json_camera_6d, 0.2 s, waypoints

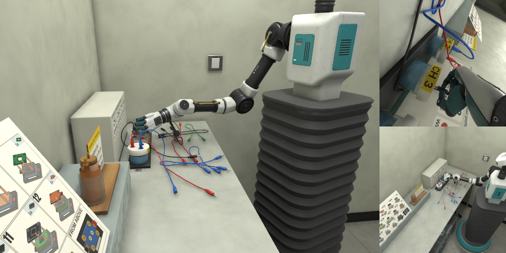R -251 19 1197, -96 23 15, -7 31 -95, 0, tips 18 35 107, 18 55 109, 7 45 62, -11 44 55, -23 42 51. Base. Camera 512, 0 -95 -33
{"arm": {"position": [-0.251, 0.019, 1.197], "rotation": [0.259, 0.924, 0.281, -0.072, 0.309, -0.948], "gripper": 0.000, "thumb": [0.018, 0.035, 0.107], "index": [0.018, 0.055, 0.109], "middle": [0.007, 0.045, 0.062], "ring": [-0.011, 0.044, 0.055], "little": [-0.023, 0.042, 0.051]}, "base": [0.000, 0.000, 0.000]}

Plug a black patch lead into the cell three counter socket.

{"arm": {"position": [-0.251, 0.020, 1.197], "rotation": [0.259, 0.924, 0.282, -0.071, 0.309, -0.948], "gripper": 0.000, "thumb": [0.019, 0.048, 0.101], "index": [0.022, 0.042, 0.101], "middle": [0.007, 0.045, 0.062], "ring": [-0.011, 0.044, 0.055], "little": [-0.022, 0.042, 0.051]}, "base": [0.000, 0.000, 0.000]}
